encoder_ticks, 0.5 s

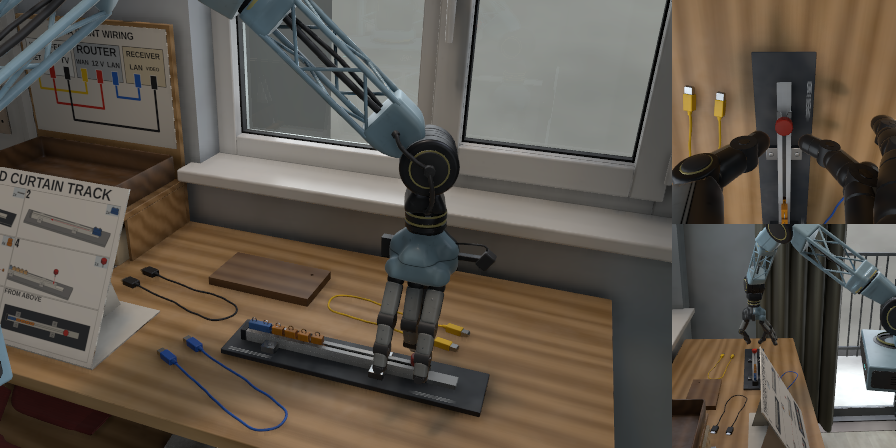R joints 7 52 -38 96 41 45 107, 659 -392 101, 1 -3 -100, -98 -18 0, 32, tips 0 -29 176, 30 103 172, 0 27 178, -30 103 173. Torso joints 525. Camera -116 -736 666, 76 50 -42, 55 -83 1
2125,2636,1618,3139,2509,2563,3268,32,0,-29,176,30,103,172,0,27,178,-30,103,173,525

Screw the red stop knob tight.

1950,2453,1601,3386,2400,2251,3076,50,0,-38,175,30,123,158,0,36,178,-30,123,157,525
